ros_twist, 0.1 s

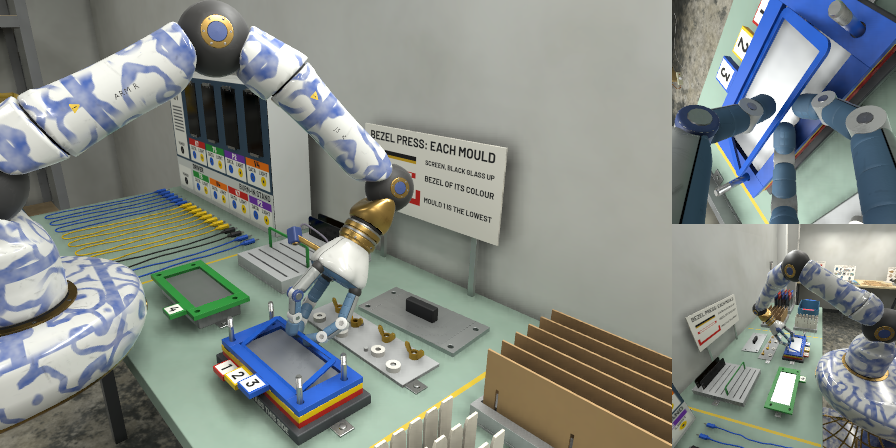R 402 -163 64, -69 -6 -72, 72 6 -69, 16, tips 0 -16 146, 14 8 146, -13 8 146. Base. Camera 96 -732 473, 51 78 -35, 83 -55 -2

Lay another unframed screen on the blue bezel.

twist: {linear: {x: 0.028, y: 0.002, z: -0.004}, angular: {x: 0.00, y: 0.00, z: 0.00}}
gripper: {position: 0.015}
thumb: {thumb_x: 0.000, thumb_y: 0.000, thumb_z: 0.000}
index: {index_x: 0.000, index_y: 0.000, index_z: 0.000}
middle: {middle_x: 0.000, middle_y: 0.000, middle_z: 0.000}
cmd_vel: {linear: {x: 0.000, y: 0.000}, angular: {z: 0.00}}
